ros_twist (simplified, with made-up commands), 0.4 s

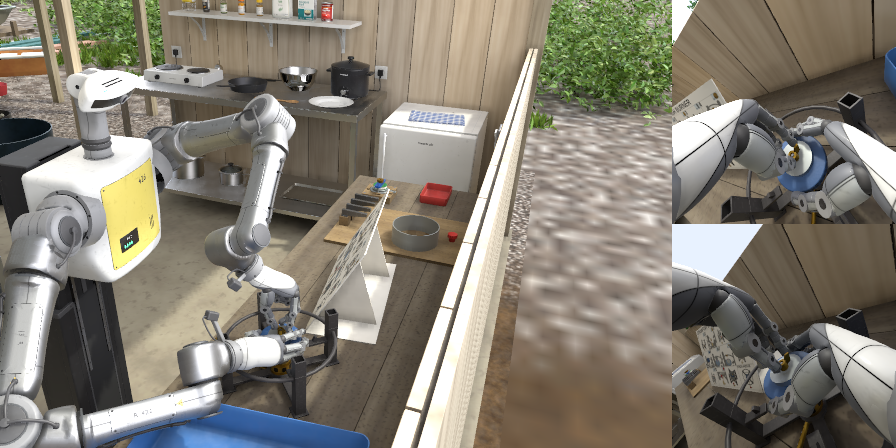R 525 -117 123, -10 92 -39, 99 11 0, 89, tips 12 11 134, 25 113 135, 6 118 134, -11 113 131. L 539 -113 153, 0 0 -100, -89 -45 0, 7, tips 16 -36 134, 32 -64 137, 6 -54 133, -11 -47 60. Base. Camera 875 -1103 933, -19 87 -45, 97 23 3

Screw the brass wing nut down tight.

right_twist: {linear: {x: -0.001, y: -0.001, z: 0.055}, angular: {x: 0.00, y: 0.00, z: 0.00}}
right_gripper: {position: 0.096}
right_thumb: {thumb_x: -0.003, thumb_y: -0.032, thumb_z: -0.001}
right_index: {index_x: 0.000, index_y: 0.000, index_z: 0.000}
right_middle: {middle_x: 0.000, middle_y: -0.006, middle_z: 0.002}
right_ring: {ring_x: 0.000, ring_y: 0.000, ring_z: 0.000}
left_twist: {linear: {x: -0.004, y: 0.002, z: 0.108}, angular: {x: 0.00, y: 0.00, z: 0.00}}
left_gripper: {position: 0.030}
left_thumb: {thumb_x: -0.006, thumb_y: 0.032, thumb_z: -0.001}
left_index: {index_x: -0.009, index_y: -0.028, index_z: -0.004}
left_middle: {middle_x: -0.001, middle_y: -0.047, middle_z: 0.004}
left_ring: {ring_x: 0.000, ring_y: 0.008, ring_z: 0.017}
cmd_vel: {linear: {x: 0.000, y: 0.000}, angular: {z: 0.000}}
